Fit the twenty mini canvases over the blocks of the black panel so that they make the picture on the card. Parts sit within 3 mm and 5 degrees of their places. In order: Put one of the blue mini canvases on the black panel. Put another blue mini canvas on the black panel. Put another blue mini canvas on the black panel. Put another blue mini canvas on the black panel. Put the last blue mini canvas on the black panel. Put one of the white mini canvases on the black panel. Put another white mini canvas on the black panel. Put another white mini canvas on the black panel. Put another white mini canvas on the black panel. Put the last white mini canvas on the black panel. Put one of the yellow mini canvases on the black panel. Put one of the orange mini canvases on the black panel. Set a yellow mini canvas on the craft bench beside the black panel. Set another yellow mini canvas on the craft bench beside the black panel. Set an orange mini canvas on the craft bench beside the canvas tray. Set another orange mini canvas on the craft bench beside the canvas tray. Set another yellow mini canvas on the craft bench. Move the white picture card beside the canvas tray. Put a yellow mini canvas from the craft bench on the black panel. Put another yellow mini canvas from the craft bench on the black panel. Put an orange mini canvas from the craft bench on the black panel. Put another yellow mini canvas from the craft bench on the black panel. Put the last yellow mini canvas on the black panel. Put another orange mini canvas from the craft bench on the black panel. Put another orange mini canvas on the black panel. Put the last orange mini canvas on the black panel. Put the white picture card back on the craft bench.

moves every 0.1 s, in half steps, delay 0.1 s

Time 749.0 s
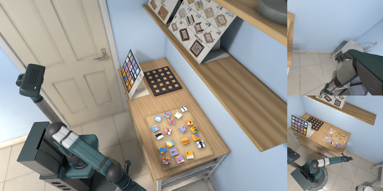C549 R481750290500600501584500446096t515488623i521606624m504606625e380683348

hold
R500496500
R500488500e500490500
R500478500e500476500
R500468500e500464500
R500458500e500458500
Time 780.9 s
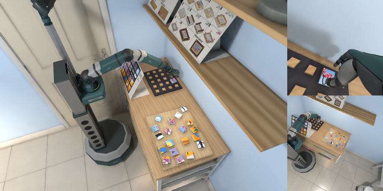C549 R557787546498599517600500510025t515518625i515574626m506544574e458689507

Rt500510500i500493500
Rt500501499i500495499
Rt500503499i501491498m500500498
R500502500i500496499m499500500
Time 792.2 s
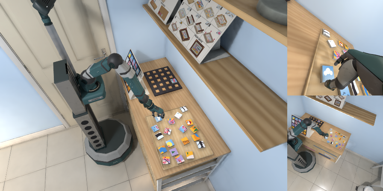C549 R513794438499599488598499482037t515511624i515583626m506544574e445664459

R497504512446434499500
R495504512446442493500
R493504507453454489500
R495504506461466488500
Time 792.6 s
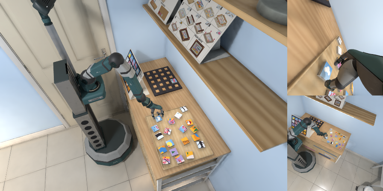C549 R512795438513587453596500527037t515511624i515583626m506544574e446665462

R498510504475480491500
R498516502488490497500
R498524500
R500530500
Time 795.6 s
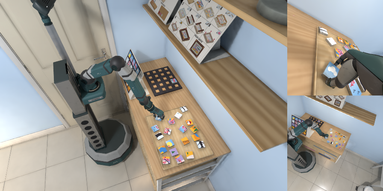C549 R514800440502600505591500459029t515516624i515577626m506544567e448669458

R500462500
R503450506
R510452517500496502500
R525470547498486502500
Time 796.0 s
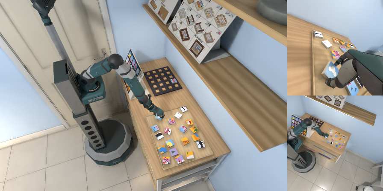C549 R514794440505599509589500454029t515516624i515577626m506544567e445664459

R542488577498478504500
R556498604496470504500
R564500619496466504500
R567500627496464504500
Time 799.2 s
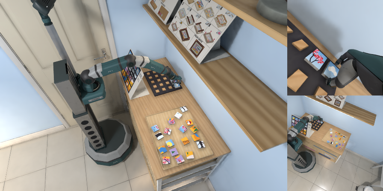C549 R562798530501600495595501530029t515516624i515577626m506544567e462699502

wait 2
R500500500t500503500i501495500m500500499
Rt500501500i500498500
R500498500t500499500i500501500m500500501
R500496500t500497500i500503500m500500501
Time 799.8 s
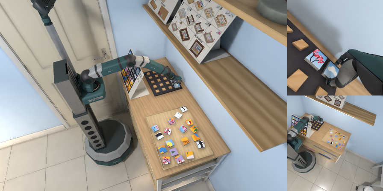C549 R562798530501600495595500530030t515516625i515578626m506544567e462698502

R500484500t500495500i500505500
R500470500t500496500
R500462498m500500502
R497464492502502500500m500500504
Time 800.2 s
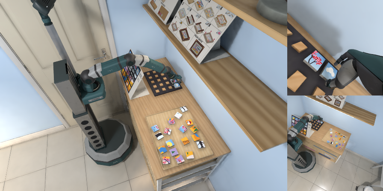C549 R562794530501600495595500530036t515512625i515582626m506544568e462696502

R485478470504510500500m500500505
R472490443508518503500m500500504
R457498409510528503500m500500503
R445500384514536503500
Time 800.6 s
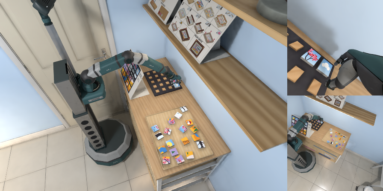C549 R558790522500600499598500522037t515511625i515583626m506544573e460688499

R439500371516540502500
R435500369516542502500
R435500369516544500500
R435500367516544500500
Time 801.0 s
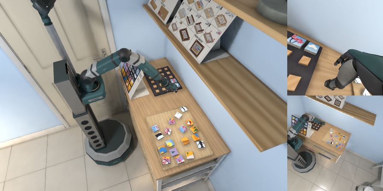C549 R545790497501599510600499493037t515511625i515583626m506544574e456675488

R435500365514544497500
R435502365514544497500
R435502367515546495500
R433502367515546495500
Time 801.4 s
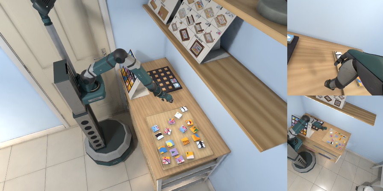C549 R532790471508598520592500462037t515511625i515583626m506544574e451667476

R433500367513546493500
R433502367511546491500
R433502367511546489500
R431504366511546489500
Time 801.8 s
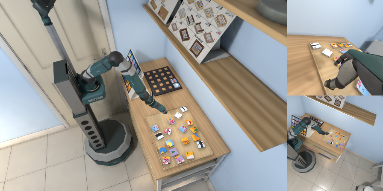C549 R519790446522594524575500434037t515511625i515583626m506544574e446664463

R433506371509544489500
R438510379507540489500
R451518405505532492500
R466524434503522494500
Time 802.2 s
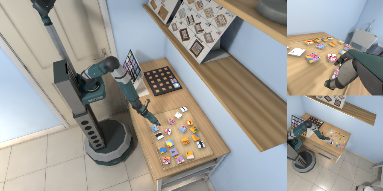C549 R507791421536591522552500415037t515511625i515583626m506544574e441664451

R482520464
R494510483500504500500
hold
hold
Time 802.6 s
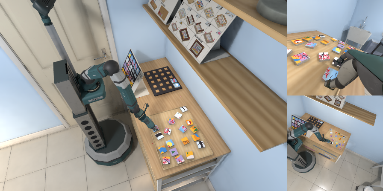C549 R504794415539590521546500411037t515511625i515583626m506544574e440667445

hold
R500512500
R500524500
R500532500500500498500
R498528500
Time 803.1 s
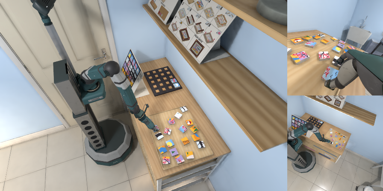C549 R504797415539590521546500411037t515511624i515583626m506544574e441668445

R498516500
R498506500500500500500
hold
R500500500
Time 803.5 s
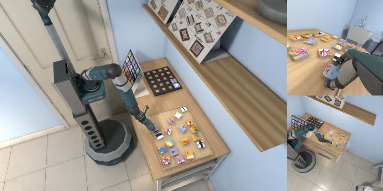C549 R504800415540590520546500411037t515511625i515583626m506544574e443672443

Rt500505500i500495500
Ri500490500
hold
Rt500504500
Ri500497499
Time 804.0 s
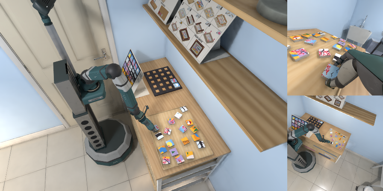C549 R504801415540590520546500411031t515514625i515576626m506544574e443672443

Rt501506499i501495499m500500497
R500496500
R500480500t501507499i501493499m500500497
R500462502m500500497
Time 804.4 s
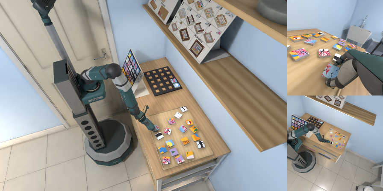C549 R504800415540590520546500411030t515515624i515576626m506544571e443671443

R499452508t500506500m500500497
R500452520500496500500
R501468550500490500500i500494499m500500497
R501488585500484500500
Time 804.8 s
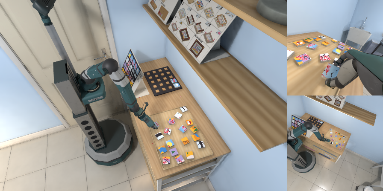C549 R504791418540589521548499412030t515515625i515575625m506544568e439664447

R500498615500478500500
R501500633502474500500
R502500643502472500500
R502502643502470500500
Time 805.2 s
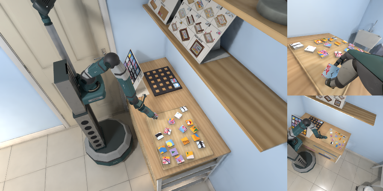C549 R503790441535590527561500421030t515515625i515575625m506544566e441661456

R503512631500472500500
R503526613500476500500
R502546577500482502500
R504558543495484506500
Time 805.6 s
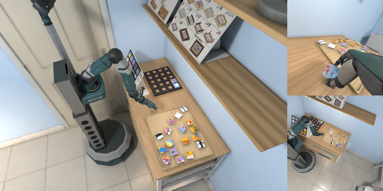C549 R503793465530590533574499433030t515515625i515575625m506544566e445661468

R504546521487478511500
R505524511476468516500
R505506509466454521500
R507498509460444520500
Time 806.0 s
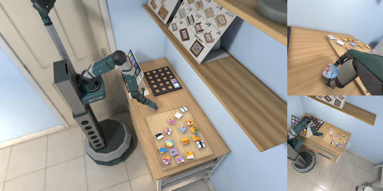C549 R504802469516595525585499448030t515515625i515575625m506544566e450667470

R505496509456438518500
R503498508455434511500
R501500510453432507500
R501500510452432501500
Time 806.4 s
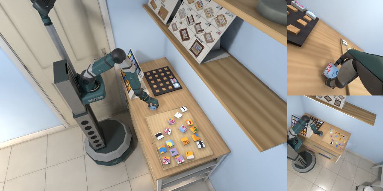C549 R504802469500600497600499491030t515515625i515575625m506544566e449665473

R497500508452436495500
R495502508453440489500
R493504509455446485500
R493506507458452482500
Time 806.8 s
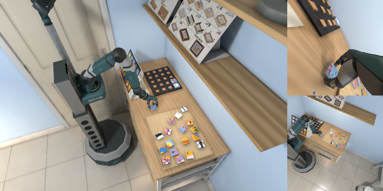C549 R504801469513593466594500535030t515515625i515575625m506544566e449665475

R491506505462460480500
R494504503466468478500
R496504504478480484500
R498504502487490491500
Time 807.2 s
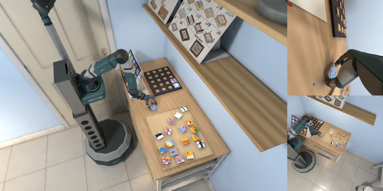C549 R503802470537578450581500559030t515515625i515575625m506544566e453670477

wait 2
R500500500500500500500
hold
Rt500505500i501496500
Rt500502500i500498500
Rt500499500i500501500
Rt500497500i500503500
Rt500495500i500505500
Rt500495500i500506500m500500504
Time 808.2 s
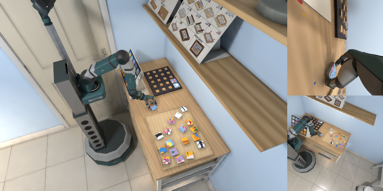C549 R503802470540576448579500561032t515513625i515577625m506544566e454672478

Rt500498500m500500506
Rm500500506
R500498500m500500504
R500488500i501500500
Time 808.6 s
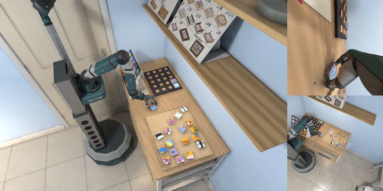C549 R503802470540576448579500561038t515510625i515583625m506544572e454672478

R500478500
R502470498502502502500t500501500m500500501
R502472498507506507500
R502480496521518514500
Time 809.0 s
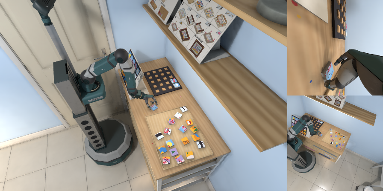C549 R503798470539576448579500561038t515510625i515583625m506544574e452668478

R505488494532530519500
R509494493542542522500
R509496493548552521500
R507496493553562517500
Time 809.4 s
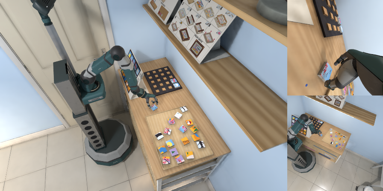C549 R504796469520589459590500544038t515511625i515583625m506544574e447662477

R503496490555570512500
R503496488556576504500
R501498488555578496500
R497500488553576489500
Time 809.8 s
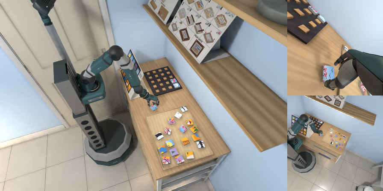C549 R504796469500600492600499497037t515511625i515583625m506544574e445660474

R493502489552574483500
R493504491549568475500
R491504491547562469500
R491506493542552466500
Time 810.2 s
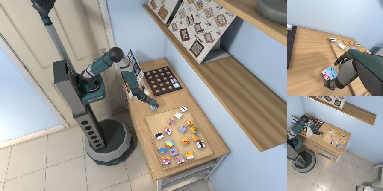C549 R504796468517595526585499447037t515511625i515583625m506544574e446662471

R490506495538544466500
R492506495529532469500
R494508497520520478500
R496516498509510487500
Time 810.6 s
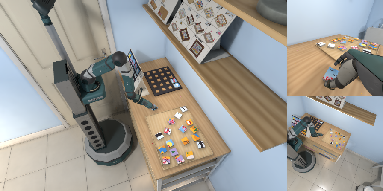C549 R503796468548579540564500423037t515511625i515583625m506544574e451669469

R498524500
R500526500
R500524500
R500516500
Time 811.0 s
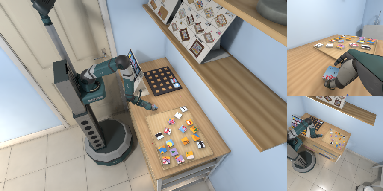C549 R503800468554574541560500420037t515511625i515583625m506544574e455675468

hold
hold
hold
Rt501510500i500495500
hold
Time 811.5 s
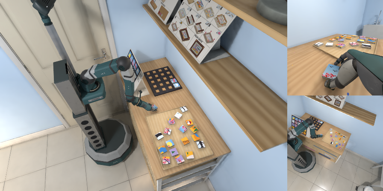C549 R503802468554574541561500420037t515511625i515583625m506544574e456677468

Rt500504500
Rt500499500i500499500
Rt500502499i500495500m500500499
Rt500504499m500500497
